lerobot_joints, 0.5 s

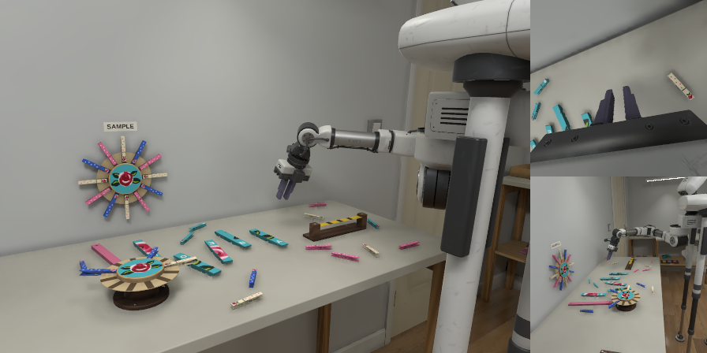R joints 59 94 -85 109 -97 74 58, 795 -6 92, 37 12 -92, -7 -98 -16, 17. Torso joints 623. Base. Camera -153 702 398, 81 -55 -20, -55 -83 2
{"j1.pos": 58.7, "j2.pos": 94.5, "j3.pos": -85.2, "j4.pos": 109.0, "j5.pos": -97.0, "j6.pos": 73.9, "j7.pos": 58.1, "grip.pos": 16, "t1.pos": 623.5, "forward.pos": 0.0, "left.pos": 0.0, "turn_left.pos": 0.0}

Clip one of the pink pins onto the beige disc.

{"j1.pos": 63.6, "j2.pos": 90.2, "j3.pos": -82.2, "j4.pos": 93.6, "j5.pos": -88.2, "j6.pos": 75.4, "j7.pos": 78.0, "grip.pos": 16, "t1.pos": 623.5, "forward.pos": 0.0, "left.pos": 0.0, "turn_left.pos": 0.0}
